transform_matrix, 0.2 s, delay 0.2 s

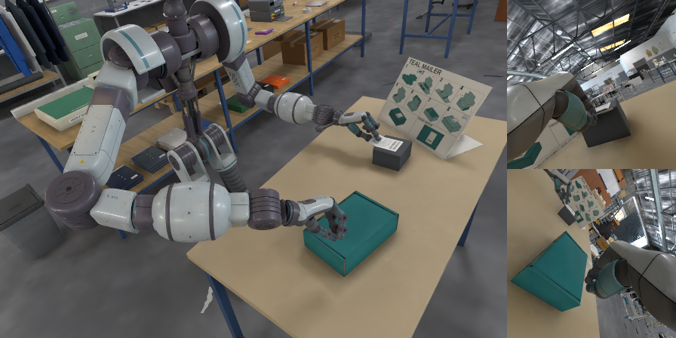R 710 -138 951, 41 18 -89, 18 95 27, 0, tips 21 51 153, 30 65 155, 6 63 154. L 550 438 885, 77 2 -64, -63 -15 -76, 0, tips 22 -49 152, 25 -68 156, 9 -54 85. Base. Camera 1049 -662 1673, -61 52 -60, 73 67 -17
right matrix: -0.895 0.176 0.411 0.710 0.267 0.947 0.177 -0.138 -0.358 0.269 -0.894 0.951; gripper: 0.000; thumb: 0.021 0.051 0.153; index: 0.030 0.065 0.155; middle: 0.006 0.063 0.154
left matrix: 0.109 -0.627 0.772 0.550 -0.989 -0.149 0.019 0.438 0.103 -0.765 -0.636 0.885; gripper: 0.000; thumb: 0.022 -0.049 0.152; index: 0.025 -0.068 0.156; middle: 0.009 -0.054 0.085
base: 0.000 0.000 0.000

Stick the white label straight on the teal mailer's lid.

right matrix: -0.895 0.175 0.411 0.711 0.267 0.947 0.177 -0.138 -0.358 0.268 -0.894 0.951; thumb: 0.021 0.053 0.152; index: 0.030 0.063 0.154
left matrix: 0.110 -0.632 0.767 0.545 -0.989 -0.149 0.018 0.438 0.103 -0.760 -0.642 0.905; thumb: 0.023 -0.057 0.149; index: 0.027 -0.054 0.151; middle: 0.009 -0.054 0.081
